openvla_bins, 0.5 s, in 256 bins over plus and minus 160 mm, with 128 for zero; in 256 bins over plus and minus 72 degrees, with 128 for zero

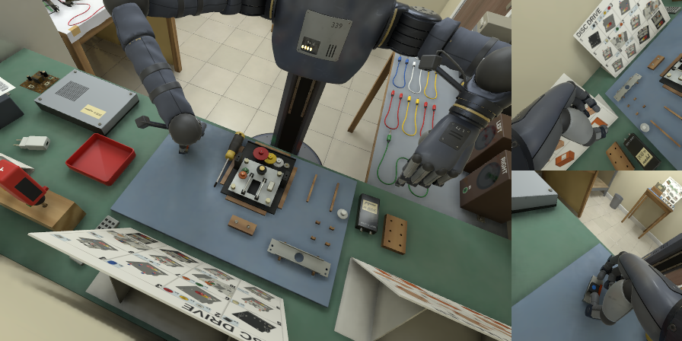R -218 -83 840, -25 52 82, 5 -84 54, 14, tips 17 27 106, 17 68 108, 6 43 74, -10 40 66, -22 39 60. L 296 8 547, -10 53 84, 60 -64 48, 15, tips 15 -26 124, 15 -68 126, 7 -44 74, -10 -40 66, -21 -39 60. Camera 708, 10 -53 -84

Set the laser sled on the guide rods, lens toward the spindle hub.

127 129 130 128 128 128 25 128 133 128 128 124 128 128 128 128 128 128 128 128 128 128 128 128 128 128 128 128 40 128 128 128 128 128 128 128 128 128 128 128 128 128 128 128
